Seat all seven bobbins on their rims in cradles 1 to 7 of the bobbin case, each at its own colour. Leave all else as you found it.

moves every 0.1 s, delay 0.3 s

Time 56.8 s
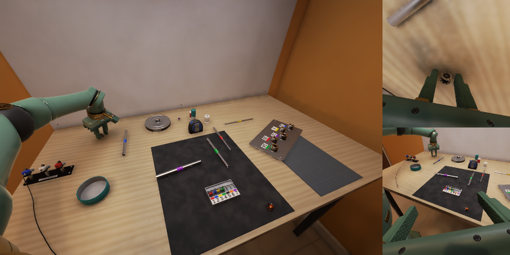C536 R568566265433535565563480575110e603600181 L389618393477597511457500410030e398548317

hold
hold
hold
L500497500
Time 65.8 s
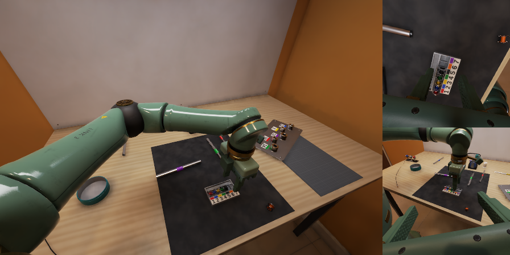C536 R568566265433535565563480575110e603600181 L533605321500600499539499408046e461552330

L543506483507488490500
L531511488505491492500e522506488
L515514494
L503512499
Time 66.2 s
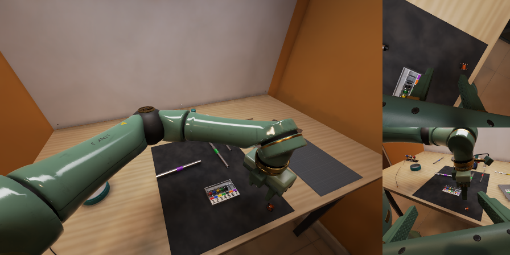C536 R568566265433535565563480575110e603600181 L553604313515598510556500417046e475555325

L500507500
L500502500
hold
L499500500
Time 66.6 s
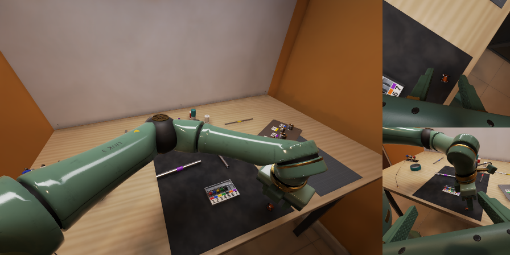C536 R568567265433535565563480575110e603600181 L561610310520597516563500422046e481558321

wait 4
L499500499
hold
hold
hold
L501504499500499500490
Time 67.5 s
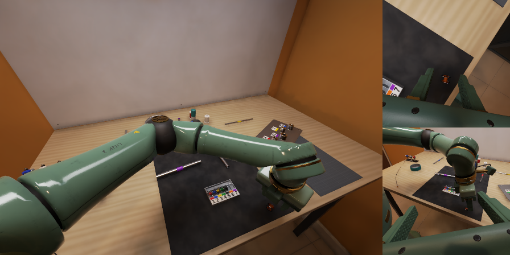C536 R568567265433535565563480575110e603600181 L561610310520597516563500422046e481558321

L502509499501499500484e503501499
L502511499
L502511500500500500500
L501509500
L500507499
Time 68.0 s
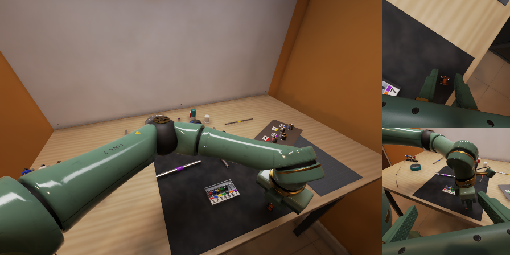C536 R568566265433535565563480575110e603600181 L562613309520596517563500423030e481558321

L499504500
L499501500500500500497
hold
L500499499500500500489
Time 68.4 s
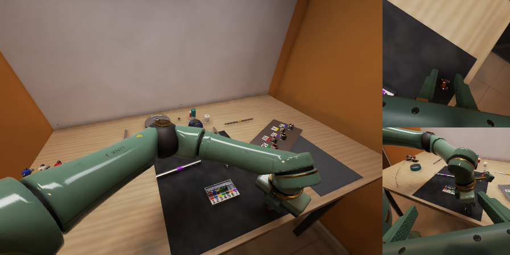C536 R568566265433535565563480575110e603600181 L562616309520597516563500423030e482560320

hold
hold
L500496500
L500491500
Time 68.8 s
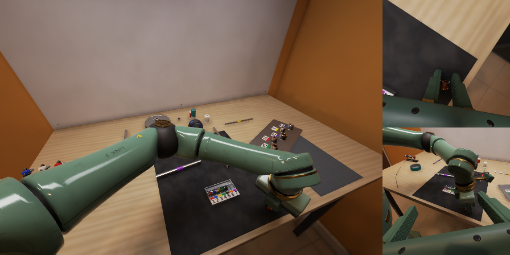C536 R568566265433535565563480575110e603600181 L562617309520597516563500423020e482561320

L500485500
L499481500
L499483499
L500488499
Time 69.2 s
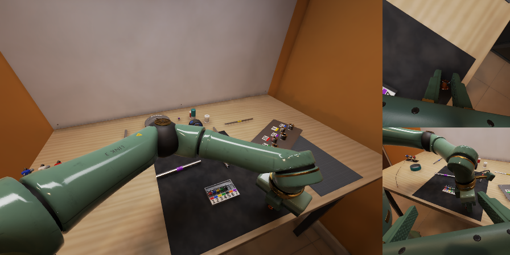C536 R568566265433535565563480575110e603600181 L562614309520597516563500423020e482560320

L500494500
hold
hold
hold
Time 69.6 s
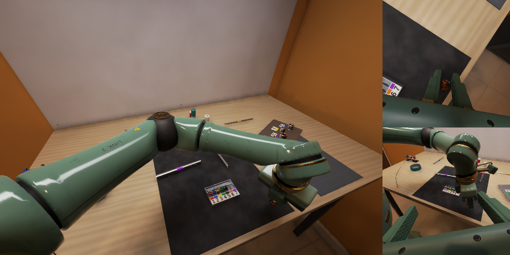C536 R568566265433535565563480575110e603600181 L562609309520597516563500423020e482556321

L496495501501501499500
L490491505502503498500
L478492512503508496500
L466496517504512494500
L459499521504515492500
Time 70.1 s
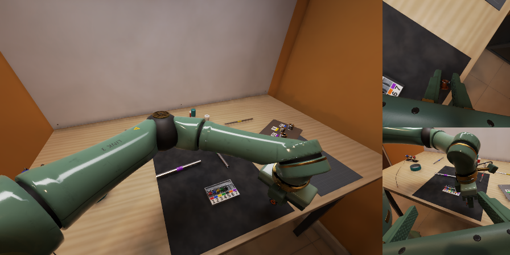C536 R568566265433535565563480575110e603600181 L562607309521596517563500422020e481555322

L458500522503516491500
L463504519503514492500
L471509514502510494500
L484513507501506497500
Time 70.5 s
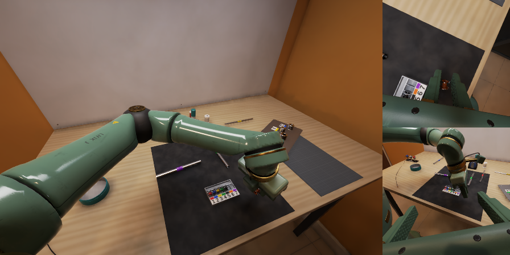C536 R568566265433534565563480575110e603600181 L549605316532593518550500413020e463555329

L494513502
L499509500
L500504500
hold
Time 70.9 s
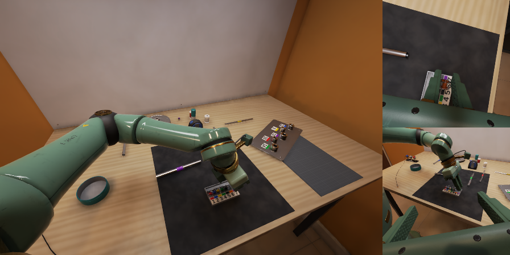C536 R568566265433535565563480575110e603600181 L537609323543589515535499406020e443560330

L500500500
hold
hold
L499500500
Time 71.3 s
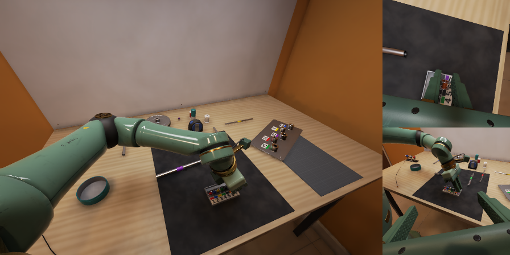C536 R568566265433535565563480575110e603600181 L537611323543589515535499406020e442561330

L498501501
L497502503
L496502503
L496502503
L497502502501500500500
L498502501
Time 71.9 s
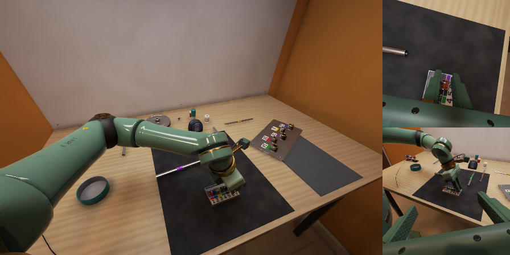C536 R568566265433535565563480575110e603600181 L536612323543589515535499406020e442562330

L498502500
L498502500
L498502499
L498501499
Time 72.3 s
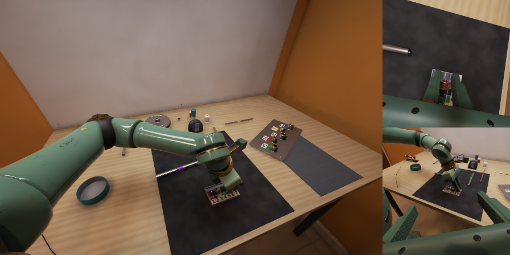C536 R568566265433535565563480575110e603600181 L535613324543589516535500406020e440562330

L498501499
L499502499
L500503500
L501502500
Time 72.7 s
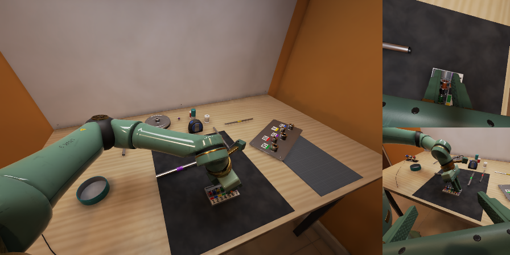C536 R568566265433535565563480575110e603600181 L534614324543589516535500406020e439563330

hold
hold
L500500500500500500510
hold
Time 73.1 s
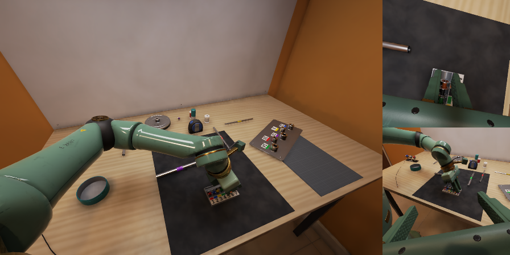C536 R568566265433535565563480575110e603600181 L534615324543589516535500406020e440563329

hold
hold
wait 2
L500499500500500500504
L500496500
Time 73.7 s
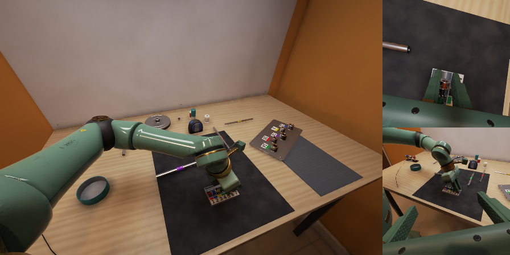C536 R568566265433535565563480575110e603600181 L534615324543589516535500406030e440563329

L500491499500500500509
L499484499
L499480500500500500503
L500483500
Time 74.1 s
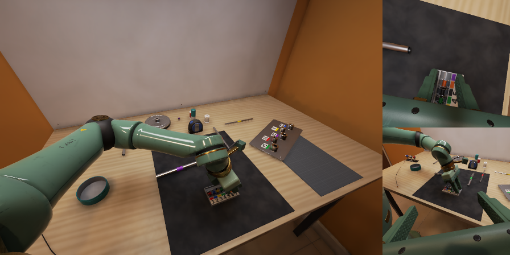C536 R568566265433535565563480575110e603600181 L534614324543589516535500406043e440563329

L500488500
hold
hold
hold
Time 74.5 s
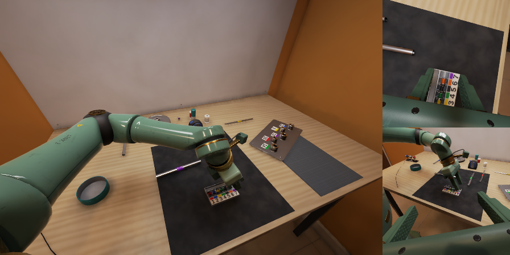C536 R568566265433535565563480575110e603600181 L534607324543589516535500406046e440559330

L500499499
L500499499 B504500498
B508499496
B511499494
B515499492
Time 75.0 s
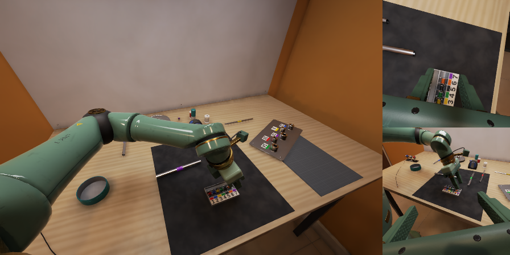C536 R568566265433535565563480575110e603600181 L534606324543589516535500406046e440558330

B518498491
B521498490
B523498488
B525497487
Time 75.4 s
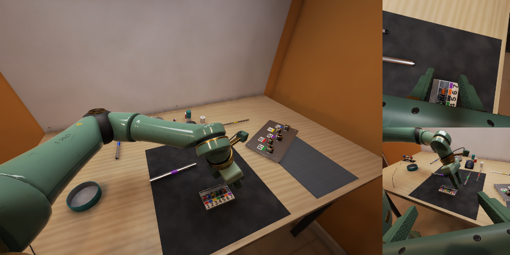C536 R568566265433535565563480575110e603600181 L534606324543589516535500406046e439558330

B526497487
B527497486
B526497486
B526497487
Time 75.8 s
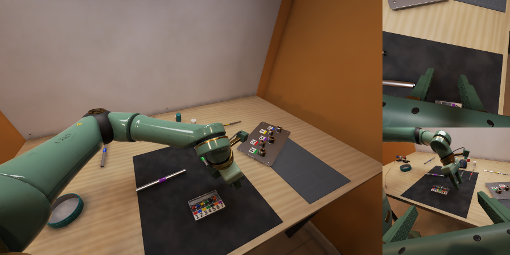C536 R568566265433535565563480575110e603600180 L534606324543589516535500406046e439558329

B524498488
B522498489
B520498490
B517498491
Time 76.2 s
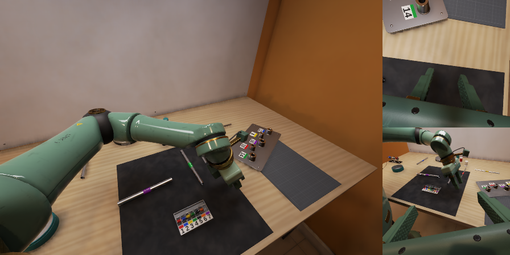C536 R568566265433535565563480575110e602600180 L534606324543589516535500406046e438558329

B514499493
B510499495
B506499497
hold
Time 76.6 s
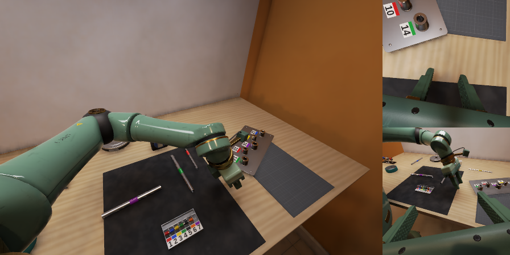C536 R568566265433535565563480575110e603600180 L534606324543589516535500406046e439558330

hold
hold
L500492500
L500483500
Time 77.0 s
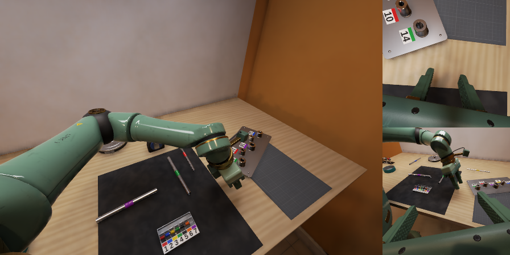C536 R568566265433535565563480575110e603600181 L534606324543589516535500406046e440558330

L500470500
L498460501
L491456505
L482458512500501501500
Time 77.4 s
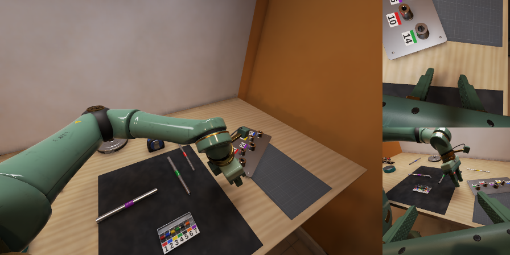C536 R568566265433535565563480575110e603600181 L534603324543589516535500406046e440557331

L471470520499501502500
L463484527499501503500
L458494530499501503500
L457498531499501502500
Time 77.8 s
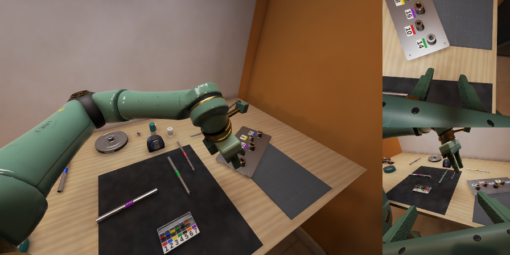C536 R568566265433534565563480575110e603600181 L530585327543589516534500406046e436547332

L457500532499501502500
L457501531499501503500
L458500531499501503500
L457500531499501503500
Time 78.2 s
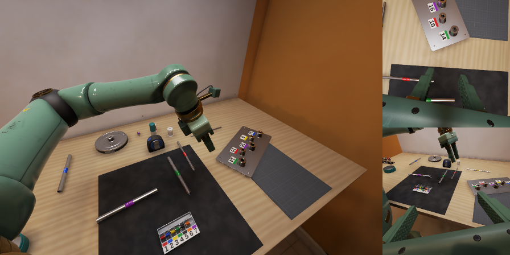C536 R568566265433534565563480575110e603600181 L511581341540591514533500406046e420544328

L457500531500501503500
L457500531500501503500
L457499531499501503500
L457500531
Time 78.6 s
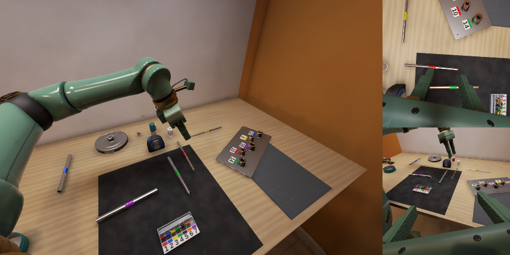C536 R568566265433534565563480575110e603600181 L492581354536592511531499405046e407544323

L457500531500501503500
L457500531500501503500
L458500531499501503500
L458500531
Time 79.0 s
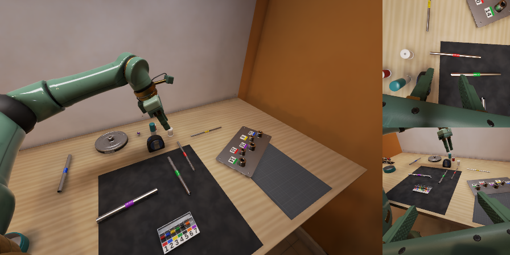C536 R568566265433535565563480575110e603600181 L473581368534594510530499404046e400543319

L457499531500501503500
L457500531500501504500
L459501531
L461504530500501503500
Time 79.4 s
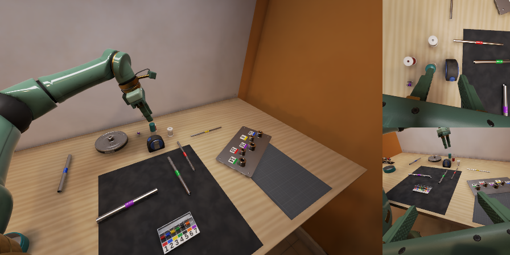C536 R568566265433535565563480575110e603600181 L455582381531595508528499404046e399542318

L465511526
L472520521500500503500
L482527514
L491531508
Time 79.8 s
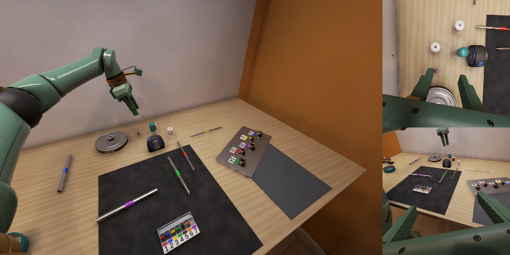C536 R568566265433535565563480575110e603600181 L437583394527596506526499403046e404540321

L496531503501500501500
L499531501
L500530500
L500529500
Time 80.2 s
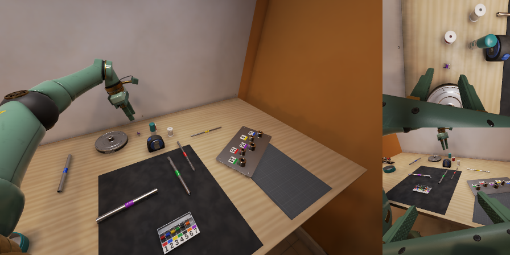C536 R568566265433535565563480575110e603600181 L430595399525597506526499404046e409543324

L500524500
L500517500
L500509499
L500504499
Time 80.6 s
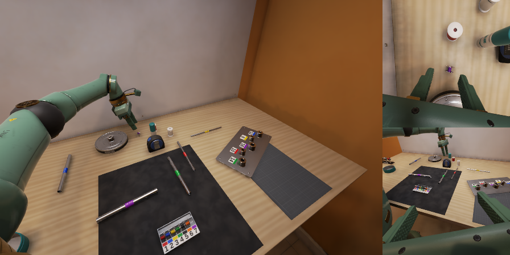C536 R568566265433535565563480575110e603600181 L430608399525597506526500403046e410549324

hold
hold
hold
hold
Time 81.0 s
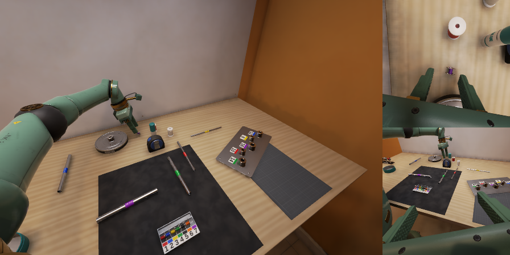C536 R568566265433535565563480575110e603600181 L430612399525597507526500404046e410552324

L502503497500500500491
L505507495500499500484
L504509495
L503509496
L502508498
L500507499
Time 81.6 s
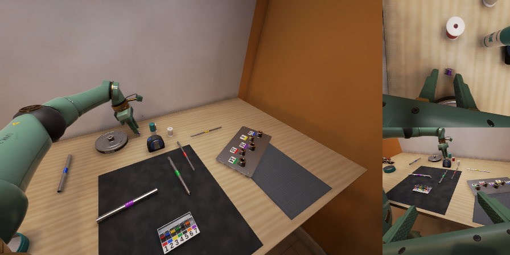C536 R568566265433535565563480575110e603600181 L431613398525597507527500404030e409552323

L500504500
hold
hold
L500499499500500500486
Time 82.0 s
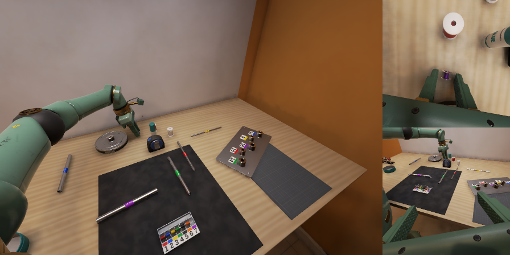C536 R568566265433535565563480575110e603600181 L432617398525597507527500404030e409554323

hold
hold
hold
L500499500
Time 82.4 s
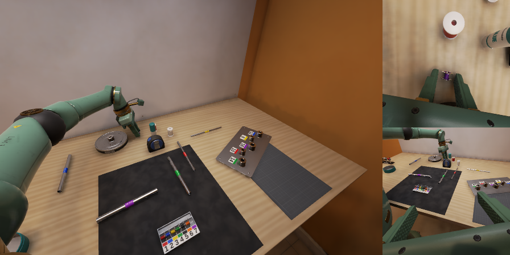C536 R568566265433535565563480575110e603600181 L432617398525597507527500404028e409554323

L500496500
L500491500
L499485499
L500481499
L500483499
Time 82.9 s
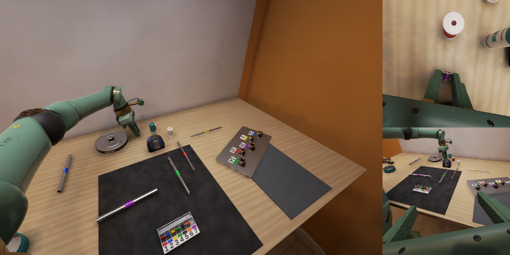C536 R568566265433535565563480575110e603600181 L432617398525597507527500404020e409554323

L500487500
hold
hold
hold
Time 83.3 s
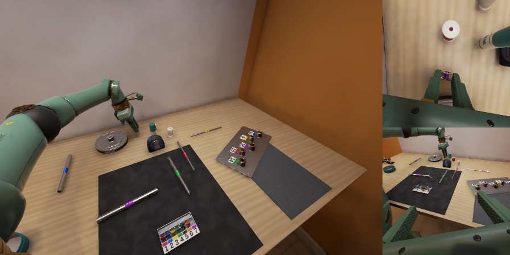C536 R568566265433535565563480575110e603600181 L432610398525597507527500404020e407551322

hold
L499491500
L500483499500501500500
L504478492500505500500
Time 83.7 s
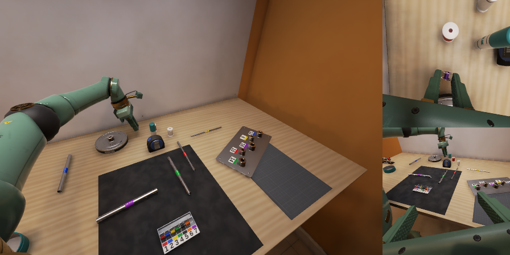C536 R568566265433535565563480575110e603600181 L432609398525597507527500404020e407550322

L509478486500511501500
L513484481501515501500
L515491477500518501500
L516496476500519501500
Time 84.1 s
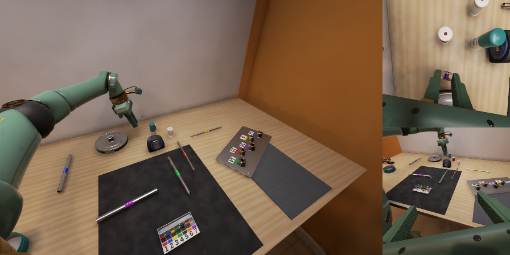C536 R568566265433535565563480575110e603600181 L433602396525597506522500402020e406548322

L516498476500519501500
L516500476500519501500
L516500476500519501500
L515500476500520501500
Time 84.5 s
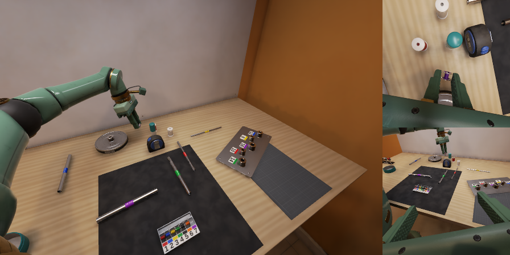C536 R568566265433535565563480575110e603600181 L440598386523597501496502400020e401546319

L515499476500519501500
L516499476500519501500
L515499477500519501500e498495498
L515500477500519501500
